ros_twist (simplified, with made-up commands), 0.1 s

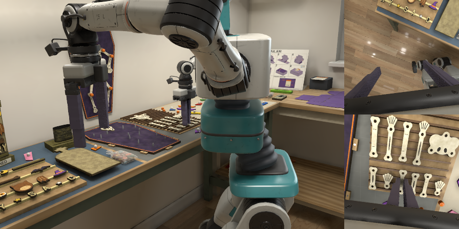R 256 -426 24, 0 0 -100, -51 -86 0, 10. L 360 362 237, 0 0 -100, 0 -100 0, 128. Base. Camera 31 1057 478, 19 -95 -27, -98 -18 -4

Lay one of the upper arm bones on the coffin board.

right_twist: {linear: {x: 0.000, y: 0.000, z: 0.000}, angular: {x: 0.00, y: 0.00, z: 0.00}}
right_gripper: {position: 0.007}
left_twist: {linear: {x: 0.000, y: 0.000, z: 0.000}, angular: {x: 0.00, y: 0.00, z: 0.00}}
left_gripper: {position: 0.128}
cmd_vel: {linear: {x: 0.000, y: 0.000}, angular: {z: 0.00}}
